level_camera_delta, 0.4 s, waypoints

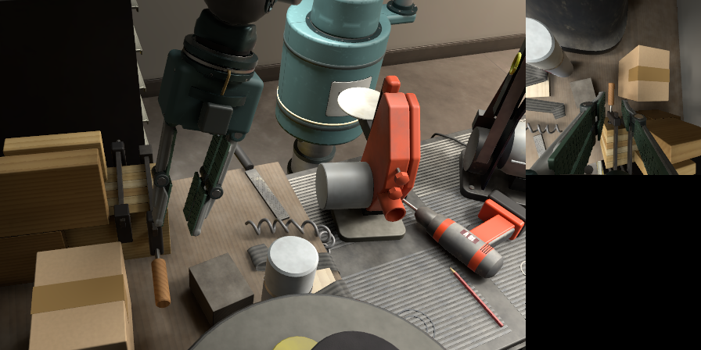R -75 539 499, -22 94 -27, -93 -29 -23, 35. Camera 738, 5 68 73, 100 -8 0

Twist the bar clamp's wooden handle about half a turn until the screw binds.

R473627468503500470500
